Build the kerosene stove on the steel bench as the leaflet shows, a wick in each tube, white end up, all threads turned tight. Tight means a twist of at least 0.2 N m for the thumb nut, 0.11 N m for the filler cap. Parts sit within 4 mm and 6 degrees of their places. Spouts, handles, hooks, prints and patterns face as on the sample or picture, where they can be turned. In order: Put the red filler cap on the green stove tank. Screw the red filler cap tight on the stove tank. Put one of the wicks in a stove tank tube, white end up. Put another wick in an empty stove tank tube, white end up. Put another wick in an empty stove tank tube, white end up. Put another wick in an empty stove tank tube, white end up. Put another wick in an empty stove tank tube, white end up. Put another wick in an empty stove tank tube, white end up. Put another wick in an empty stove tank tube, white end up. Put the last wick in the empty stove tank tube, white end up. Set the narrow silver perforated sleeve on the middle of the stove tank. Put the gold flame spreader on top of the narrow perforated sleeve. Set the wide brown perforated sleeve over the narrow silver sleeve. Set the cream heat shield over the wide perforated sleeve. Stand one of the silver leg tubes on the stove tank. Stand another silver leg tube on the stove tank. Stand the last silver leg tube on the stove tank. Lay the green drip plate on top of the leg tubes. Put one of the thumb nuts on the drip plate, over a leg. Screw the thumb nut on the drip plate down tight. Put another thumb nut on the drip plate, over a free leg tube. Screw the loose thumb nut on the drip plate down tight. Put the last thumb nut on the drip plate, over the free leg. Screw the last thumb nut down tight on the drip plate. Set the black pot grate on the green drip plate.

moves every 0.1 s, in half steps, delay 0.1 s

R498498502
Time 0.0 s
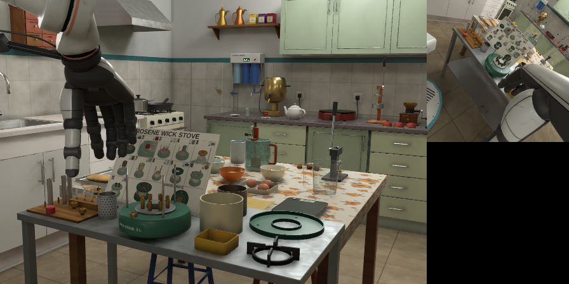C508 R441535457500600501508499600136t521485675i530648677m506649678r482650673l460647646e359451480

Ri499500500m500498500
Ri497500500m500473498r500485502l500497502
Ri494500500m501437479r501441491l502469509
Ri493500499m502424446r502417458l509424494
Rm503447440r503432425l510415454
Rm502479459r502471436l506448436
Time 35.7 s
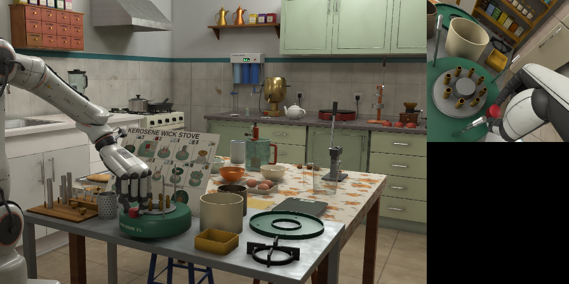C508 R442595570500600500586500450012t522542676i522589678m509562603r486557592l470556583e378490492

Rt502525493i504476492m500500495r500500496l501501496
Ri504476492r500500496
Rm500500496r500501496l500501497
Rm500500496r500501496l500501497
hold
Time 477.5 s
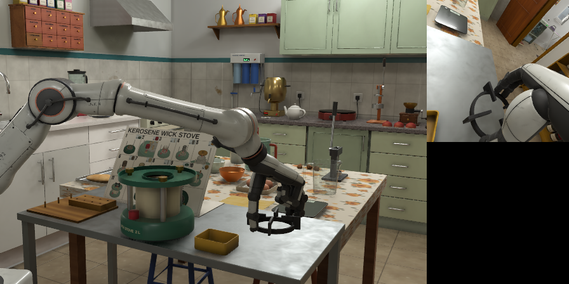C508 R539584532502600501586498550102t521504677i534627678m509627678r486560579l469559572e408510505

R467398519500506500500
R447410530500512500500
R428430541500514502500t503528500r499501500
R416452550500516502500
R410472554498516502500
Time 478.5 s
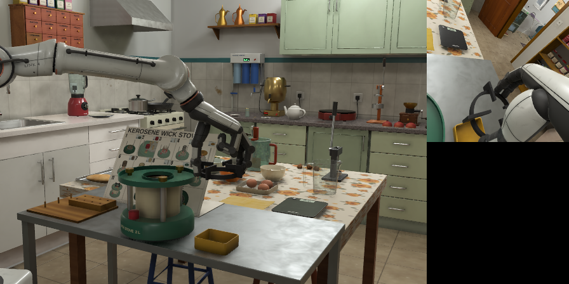C508 R499560556502600501597498526102t522504677i534627678m509627678r485561579l469559572e369492508

R406488556500514504500
R404486556500514504500
R404488558498514502500
R404488558498514504500
R404492556500514504500
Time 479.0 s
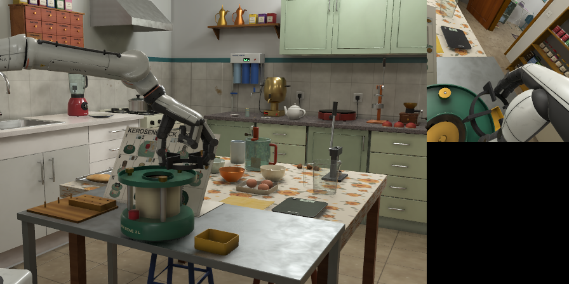C508 R474557571501600500599499512102t522504677i534627678m509627678r485561579l469559572e355490503

R408498554500510504500
R424510545500506504500t500528499i498485500
R455524528
R481524513
R492514504
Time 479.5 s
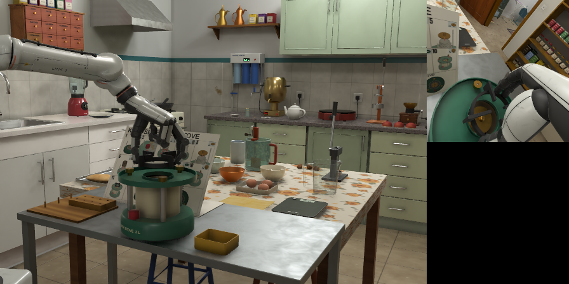C508 R458560581501600500600499506102t521504677i534627678m509627678r485561579l469559572e351490500

hold
hold
hold
hold
hold
R502498498
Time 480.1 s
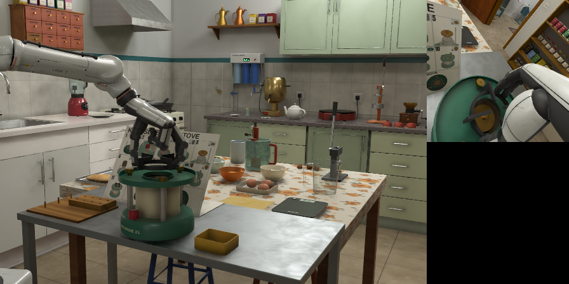C508 R457561581500600500600500506102t521504677i534627678m509627678r485561579l469559572e351490501

hold
hold
hold
R500506498502500500500
R500516498506500500500
R500526498
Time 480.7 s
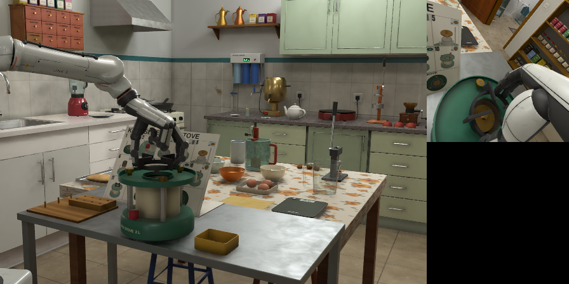C508 R458562581500600501600500506102t521504677i534627678m509627678r485561579l469559572e350490500

R500528498
R500524500
R500516500
hold
R500500498
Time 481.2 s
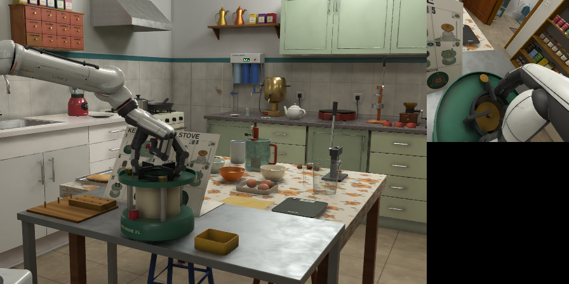C508 R458569581500600503600500506102t521504677i534627678m509627678r485561579l469559572e351490501

hold
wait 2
R498500500t501517500i499491500m500493499
Rt500503500i500498500m500499500
Rt500499500i500501500m500501500l500500501
Rt500499500i500501500m500502500l500500501
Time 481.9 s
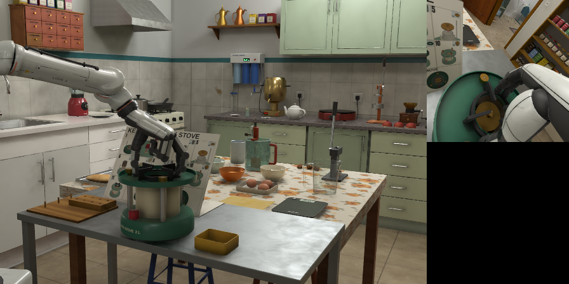C508 R458569581500600503600500506104t521502676i534628678m509628678r485561579l469559572e351490501

Rt500499500i500502500m500502500l501500500
Rt500498500i500503500m500503500l501500499
Rt500495500i500506500m500507500r500498503l501498503
Rt500496500r501496505l500499505
Rt500499500r501497509l502496506
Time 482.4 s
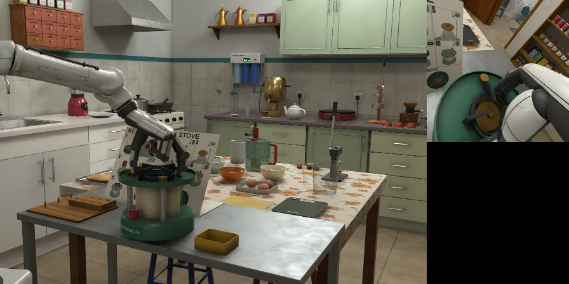C508 R458569581500600503600500506117t521497676i534634678m509635678r486559583l469558575e351490501

Rm500501500r500500506l501498507
R500492498r500500504
R500476498r500500503l500501504
R500452500r500500503l501500503
R498430500r500500503
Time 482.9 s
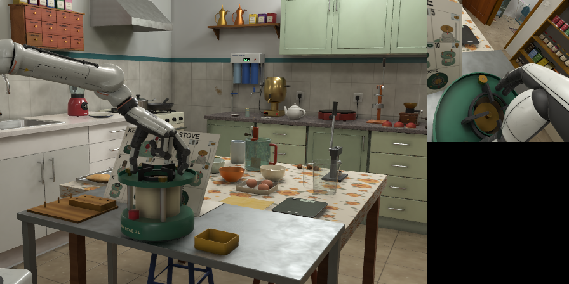C508 R458564581500600503600500506117t521497676i534635678m509636678r486557591l469556583e350490500

R498416500r500500503
R500412498
R500420498
R500440500
R500466500
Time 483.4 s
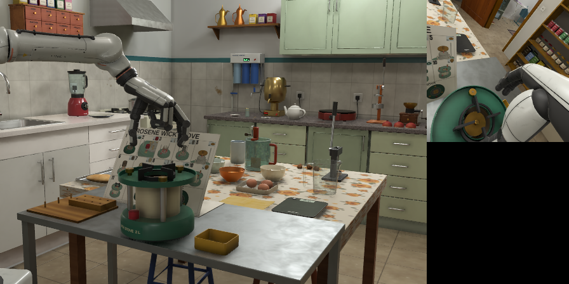C508 R458543581500600503600500506117t521497676i534635678m509636678r486557594l470556584e350490500

R500486500
hold
hold
hold
hold
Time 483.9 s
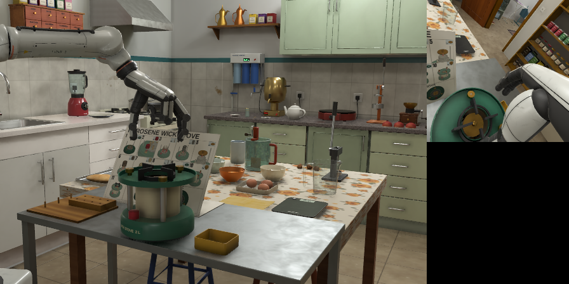C508 R458541581500600503600500506117t521497676i534635678m509636678r486557594l470556584e351490500

hold
hold
hold
hold
hold
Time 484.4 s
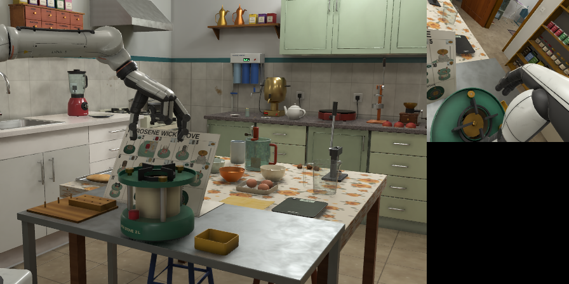C508 R458541581500600503600500506117t521497676i534635678m509636678r486557594l470556584e351490500

done
